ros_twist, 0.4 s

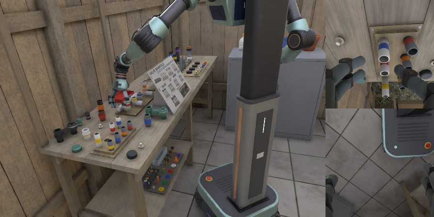R 119 -235 750, 0 0 -100, 0 100 0, 126, tips 0 -75 146, 12 74 147, -12 74 147. L 246 645 923, -26 31 -91, -77 -63 0, 44, tips 0 31 145, 12 -30 147, -12 -30 147. Base. Camera -944 830 1451, 84 -32 -43, -39 -92 -8

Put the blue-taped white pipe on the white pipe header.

right_twist: {linear: {x: 0.000, y: 0.000, z: 0.000}, angular: {x: 0.00, y: 0.00, z: 0.00}}
right_gripper: {position: 0.126}
right_thumb: {thumb_x: 0.000, thumb_y: 0.000, thumb_z: 0.000}
right_index: {index_x: 0.000, index_y: 0.000, index_z: 0.000}
right_middle: {middle_x: 0.000, middle_y: 0.000, middle_z: 0.000}
left_twist: {linear: {x: -0.056, y: 0.020, z: -0.039}, angular: {x: 0.00, y: 0.00, z: 0.22}}
left_gripper: {position: 0.044}
left_thumb: {thumb_x: 0.000, thumb_y: 0.000, thumb_z: 0.000}
left_index: {index_x: 0.000, index_y: 0.000, index_z: 0.000}
left_middle: {middle_x: 0.000, middle_y: 0.000, middle_z: 0.000}
cmd_vel: {linear: {x: 0.000, y: 0.000}, angular: {z: 0.000}}
